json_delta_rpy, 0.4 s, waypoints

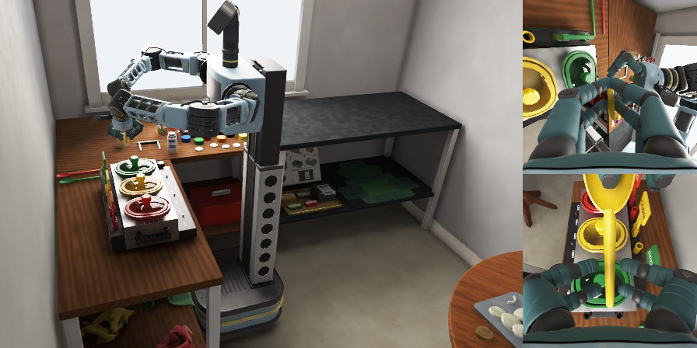R 454 -12 238, 0 71 -71, 100 0 0, 22, tips 19 -20 109, 19 19 109, -19 18 109, -19 -18 109. L 473 48 317, -1 -71 -70, 0 -70 71, 0, tips 19 5 129, 19 -5 129, -19 -8 131, -19 11 130. Base. Camera 576 1622 1013, -34 -80 -49, -93 35 6

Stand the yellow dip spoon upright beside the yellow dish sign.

{"right": {"position": {"x": 0.0, "y": -9.9, "z": 10.5}, "grip": 0.21, "thumb": {"thumb_x": 0.0, "thumb_y": -0.5, "thumb_z": -0.1}, "index": {"index_x": 0.0, "index_y": 1.0, "index_z": 0.0}, "middle": {"middle_x": 0.0, "middle_y": 1.7, "middle_z": -0.1}, "ring": {"ring_x": 0.0, "ring_y": -1.7, "ring_z": -0.1}}, "left": {"position": {"x": -0.1, "y": -0.1, "z": 0.0}, "thumb": {"thumb_x": 0.0, "thumb_y": 3.5, "thumb_z": 1.1}, "index": {"index_x": 0.0, "index_y": -2.8, "index_z": 0.0}, "middle": {"middle_x": 0.0, "middle_y": 3.8, "middle_z": -0.9}, "ring": {"ring_x": 0.0, "ring_y": -3.8, "ring_z": -0.9}}, "base": {"forward": -0.1, "left": 0.2, "turn_left": 0.0}}
